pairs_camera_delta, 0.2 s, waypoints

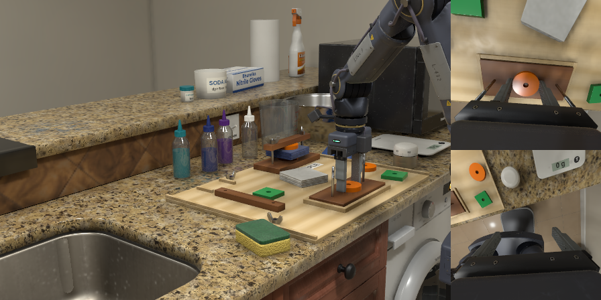R 589 -143 1426, 2 97 24, 79 -17 59, 110. L 275 73 1299, 2 97 25, 66 -20 73, 54. Base. Camera 1347, -2 -97 -24

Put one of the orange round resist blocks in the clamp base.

R: rotation rx=+0.1 ry=+0.0 rz=+0.0 | L: position x=+0 y=+1 z=+1 rotation rx=+0.1 ry=+0.0 rz=+0.1 grip=+16 | base forward=+0 left=+0 turn_left=+0.0
